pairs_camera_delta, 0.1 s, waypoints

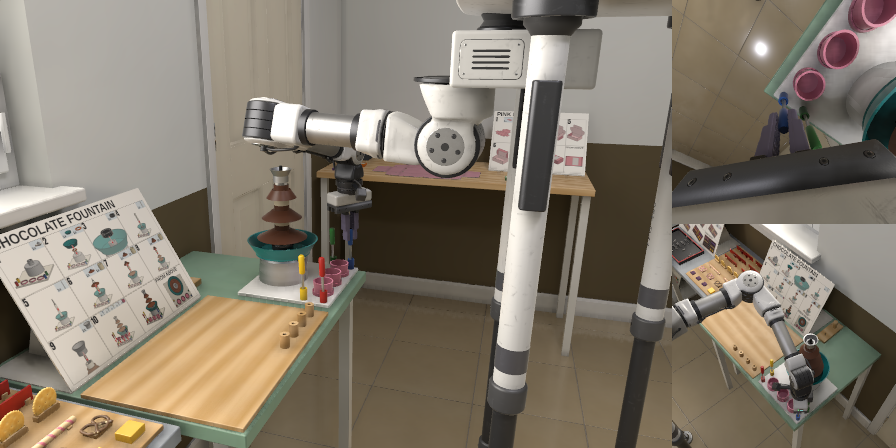R 38 29 1464, 2 95 31, -85 18 -50, 12. Base. Camera 562, 0 -96 -29

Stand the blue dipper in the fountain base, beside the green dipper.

position x=-1 y=+5 z=+1 rotation rx=-0.1 ry=-0.1 rz=+0.1 grip=-12 | base forward=-1 left=+0 turn_left=+0.0
